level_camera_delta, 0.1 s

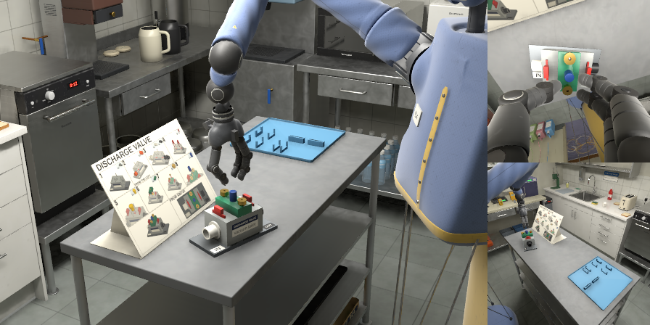R -54 824 1771, 8 100 4, 75 -9 66, 26, tips 0 -24 176, 15 25 178, -15 25 178. Base. Camera 1025, -1 40 91, 100 2 0

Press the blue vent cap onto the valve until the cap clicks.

R500460500500500500503t500497500i500500500m500501501 B500500500
